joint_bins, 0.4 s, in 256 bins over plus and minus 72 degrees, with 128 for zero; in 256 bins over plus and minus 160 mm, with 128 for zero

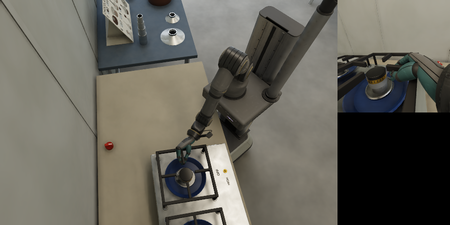R joints -19 31 -5 134 -2 -58 62, 520 150 151, 52 68 -53, 85 -47 22, 0, tips 12 44 101, 15 48 104, 4 32 100. Torso joints 580. Base. Camera 765 377 1181, -30 -40 -87, -78 62 -2

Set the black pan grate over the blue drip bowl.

128 128 128 128 128 129 128 0 128 129 127 128 128 128 128 129 129 128 128 128 128
